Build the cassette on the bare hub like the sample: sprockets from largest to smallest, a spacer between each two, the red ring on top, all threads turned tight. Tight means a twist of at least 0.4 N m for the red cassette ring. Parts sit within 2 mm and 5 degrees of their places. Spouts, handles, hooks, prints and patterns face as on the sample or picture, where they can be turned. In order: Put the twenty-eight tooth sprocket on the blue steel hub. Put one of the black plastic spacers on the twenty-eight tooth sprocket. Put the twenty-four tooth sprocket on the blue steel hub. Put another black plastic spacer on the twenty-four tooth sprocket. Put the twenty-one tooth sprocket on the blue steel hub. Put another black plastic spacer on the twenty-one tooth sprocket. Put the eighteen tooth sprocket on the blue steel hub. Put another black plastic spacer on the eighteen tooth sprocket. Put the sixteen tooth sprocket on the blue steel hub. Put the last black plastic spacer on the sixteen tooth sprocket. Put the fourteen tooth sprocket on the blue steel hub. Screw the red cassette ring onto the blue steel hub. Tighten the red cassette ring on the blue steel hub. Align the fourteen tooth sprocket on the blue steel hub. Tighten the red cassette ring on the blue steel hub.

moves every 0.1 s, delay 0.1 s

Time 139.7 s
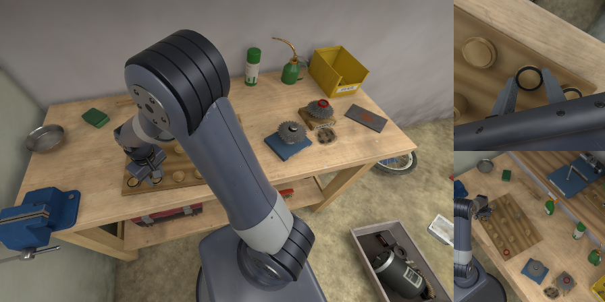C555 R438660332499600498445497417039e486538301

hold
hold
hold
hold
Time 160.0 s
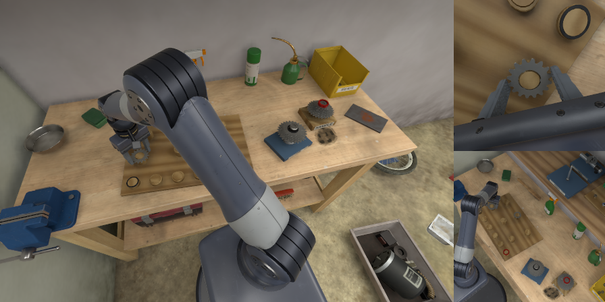C555 R420656352496600494440493420065e477549313

R501498499498500502500
hold
hold
R500499499499500500500
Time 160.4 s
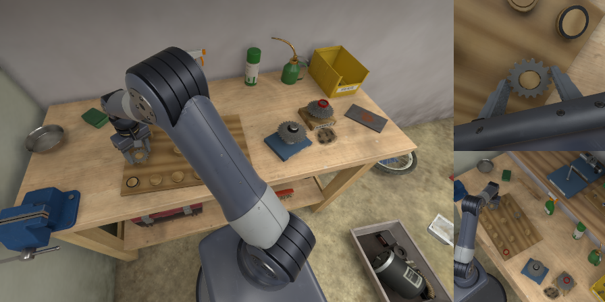C555 R420656352494600492441490420065e477549313

hold
R500499499499500501500
hold
hold
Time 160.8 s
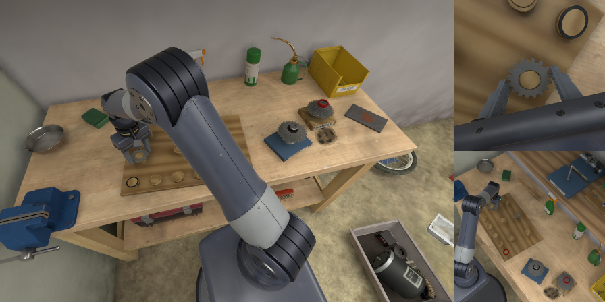C555 R420656352494599491441489420065e477549314

hold
R500498499499499501500
hold
R500499499499500501500
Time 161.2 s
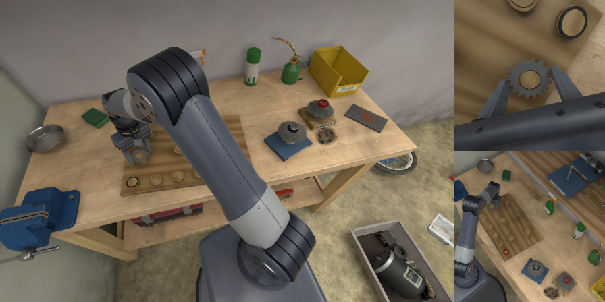C555 R420656352493599490441488420065e478549314

R501499499
hold
R501499499500500501500
R501498499
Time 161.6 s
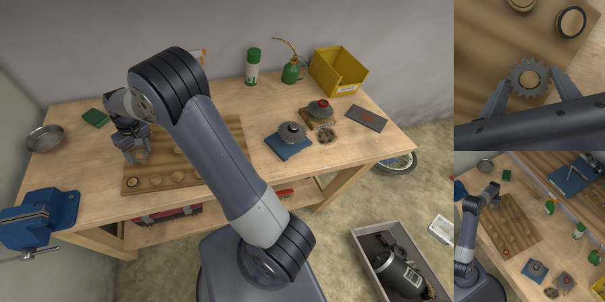C555 R420656352492599489441487420065e478549314

R501497499
hold
hold
hold
R502490500500501500500
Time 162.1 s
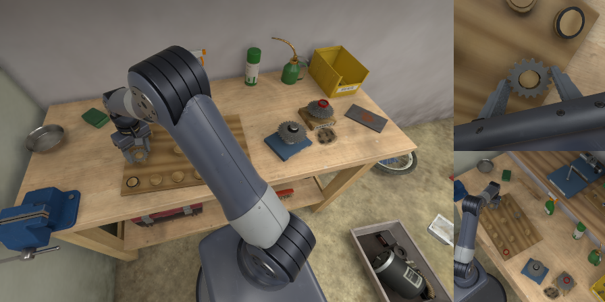C555 R420655352492599489441487420065e478549314

R505481500500502500500
R516478502500504500500
R528482504500505499500
R542487506500507499500
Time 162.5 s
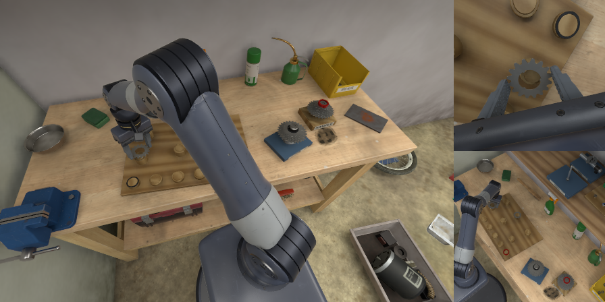C555 R426648354492599490437487424065e484544312

R552491508500510499500
R557493509500511499500
R557493509501512498500
R557494508501513497500
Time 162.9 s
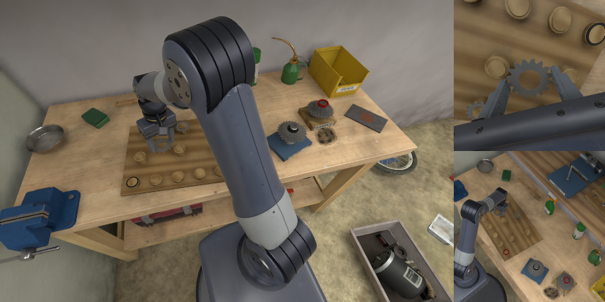C555 R449644357492599491425488435065e497536310

R557494508501513498500
R557494509501514498500
R558493509501514498500
R557493509500515497500
